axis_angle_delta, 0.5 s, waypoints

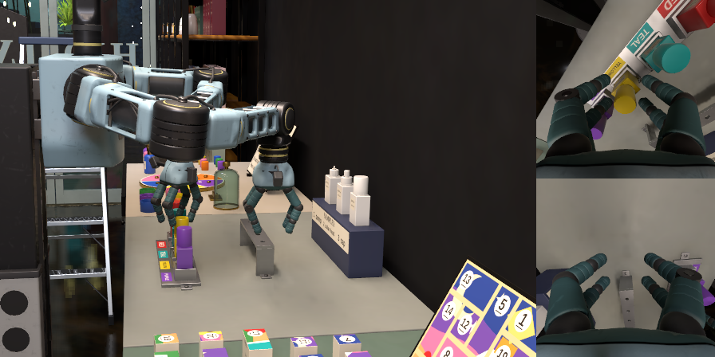R 424 -238 148, 0 1 -100, -100 7 0, 48, tips 18 -32 131, 19 32 131, -19 31 131, -19 -31 131. L 241 -27 119, -7 5 -100, 75 66 -2, 39, tips 19 28 131, 19 -27 131, -19 -27 131, -19 28 131. Base. Camera 141 -1652 523, 19 96 -19, 98 -19 2

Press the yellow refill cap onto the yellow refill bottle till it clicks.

right gripper: 4.8; thumb: 0.0 0.0 0.0; index: 0.0 0.0 0.0; middle: 0.0 0.0 0.0; ring: 0.0 0.0 0.0
left position: -0.1 0.0 1.9; rotation: 0.62 -0.76 -0.18 0.9; gripper: 4.1; thumb: 0.0 0.0 0.0; index: 0.0 -0.1 0.0; middle: 0.0 -0.2 0.0; ring: 0.0 0.1 0.0
base: 0.0 0.0 0.0
